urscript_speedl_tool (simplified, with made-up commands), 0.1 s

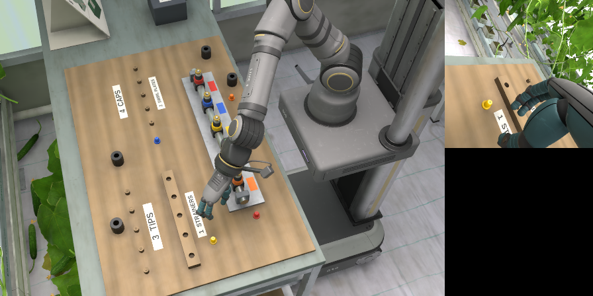R -15 1045 548, 0 100 0, -72 0 -70, 35, tips 12 15 104, 20 62 105, 5 63 105. Base. Camera 1135, 0 82 57, 100 0 0

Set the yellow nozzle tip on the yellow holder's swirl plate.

speedl(in_tool([0.059, 0.078, 0.088, 0.01, -0.01, -0.09]), a=5)
rq_move(144)
set_thumb([0.000, 0.000, 0.000])
set_index([0.000, 0.000, 0.000])
set_middle([0.000, 0.000, 0.000])
set_base([0.000, 0.000, 0.00])
